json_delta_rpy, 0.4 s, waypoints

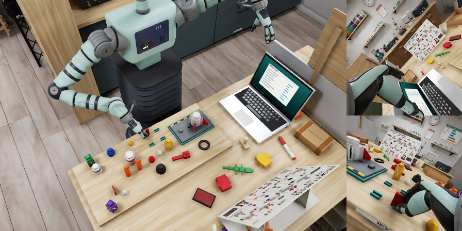R 344 -239 42, 15 36 -92, 99 -7 13, 1, tips 13 33 104, 18 44 106, 3 48 105. L 437 339 440, 0 0 -100, -100 0 0, 81, tips 13 10 103, 18 -89 104, 3 -90 105. Base. Camera 1097 -550 1254, -51 32 -80, 56 83 -2

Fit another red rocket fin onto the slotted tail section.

{"right": {"position": {"x": -0.7, "y": 0.6, "z": 0.4}, "rotation": {"roll": -0.4, "pitch": 0.0, "yaw": 0.0}, "grip": 0.00, "thumb": {"thumb_x": 5.0, "thumb_y": 32.0, "thumb_z": -19.0}, "index": {"index_x": -2.7, "index_y": -27.3, "index_z": -16.1}, "middle": {"middle_x": 1.0, "middle_y": -14.0, "middle_z": -7.0}}, "left": {"position": {"x": 0.7, "y": 0.5, "z": -0.4}, "rotation": {"roll": -0.1, "pitch": -0.1, "yaw": 0.0}}, "base": {"forward": 0.2, "left": 0.6, "turn_left": 0.0}}
